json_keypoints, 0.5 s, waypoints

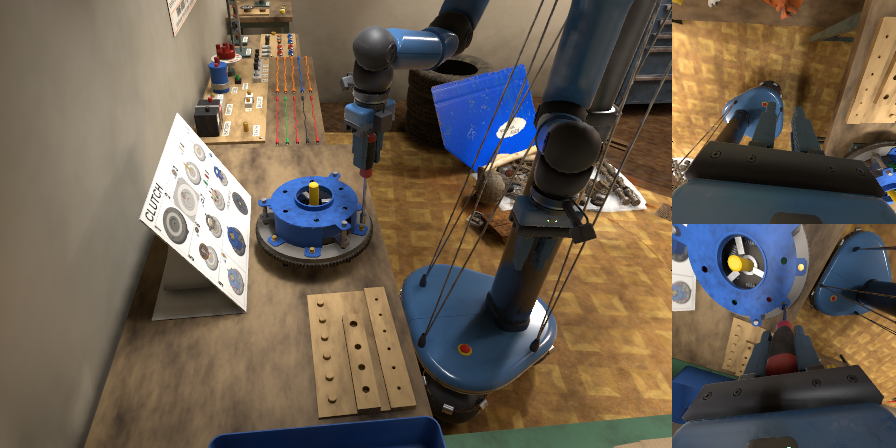R 473 207 264, 1 1 -100, -81 -58 -1, 30. L 223 471 201, 1 2 -100, 99 -14 1, 24. Base. Camera 625 1011 742, -9 -78 -63, -99 10 1
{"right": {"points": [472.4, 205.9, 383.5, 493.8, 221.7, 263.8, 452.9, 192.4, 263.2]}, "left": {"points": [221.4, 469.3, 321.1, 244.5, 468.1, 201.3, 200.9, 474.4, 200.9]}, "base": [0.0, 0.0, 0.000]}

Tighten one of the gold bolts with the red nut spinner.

{"right": {"points": [474.2, 207.3, 375.6, 483.4, 214.4, 255.7, 466.9, 202.6, 255.5]}, "left": {"points": [221.1, 469.3, 321.1, 244.4, 468.2, 201.3, 200.7, 474.5, 201.0]}, "base": [0.1, 0.1, 0.000]}
